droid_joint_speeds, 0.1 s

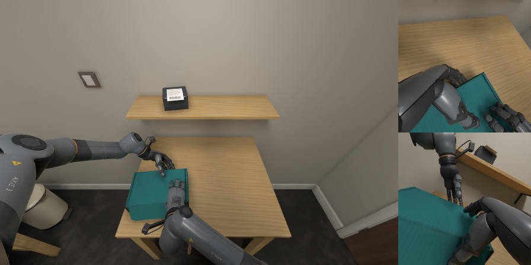R joints 4 8 -57 104 134 62 -102, 438 120 866, 44 20 -88, 90 -11 42, 96, tips 16 -16 121, 29 104 124, 6 107 125, -18 107 121. L joints 72 51 -118 63 -17 45 172, 555 156 887, -60 -53 -60, -77 19 61, 83, tips 17 3 123, 28 -96 125, 6 -97 124, -17 -97 121. Torso joints 759. Base. Head 0 42. Camera 134 0 1521, 74 0 -67, 0 -100 0

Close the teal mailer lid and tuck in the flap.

[0.00, 0.00, 0.00, 0.00, 0.00, 0.00, 0.00, 0.07, 0.000, 0.000, 0.000, 0.000, 0.000, 0.000, 0.000, 0.000, 0.000, 0.000, 0.000, 0.000, 0.00, 0.00, 0.00, 0.00, 0.00, 0.00, 0.00, 0.16, 0.000, 0.000, 0.000, 0.000, 0.000, 0.000, 0.000, 0.000, 0.000, 0.000, 0.000, 0.000, 0.000, 0.000, 0.000, 0.00, 0.00, 0.00]
